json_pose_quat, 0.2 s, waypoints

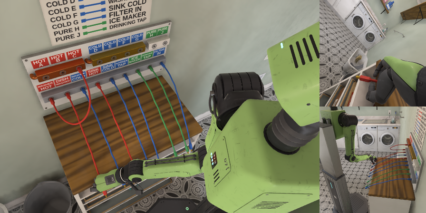R 435 -130 834, 27 -24 -93, 91 39 16, 12, tips 18 28 106, 18 66 107, 6 44 74, -10 40 66. Base. Camera 330 215 1904, -11 -59 -80, -99 2 13
{"arm": {"position": [0.435, -0.130, 0.834], "rotation": [0.182, 0.553, 0.813, -0.025], "gripper": 0.012, "thumb": [0.018, 0.028, 0.106], "index": [0.018, 0.066, 0.107], "middle": [0.006, 0.044, 0.074], "ring": [-0.010, 0.040, 0.066]}, "base": [0.000, 0.000, 0.000]}

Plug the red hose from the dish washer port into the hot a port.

{"arm": {"position": [0.435, -0.131, 0.833], "rotation": [0.181, 0.553, 0.813, -0.024], "ring": [-0.010, 0.041, 0.066]}}
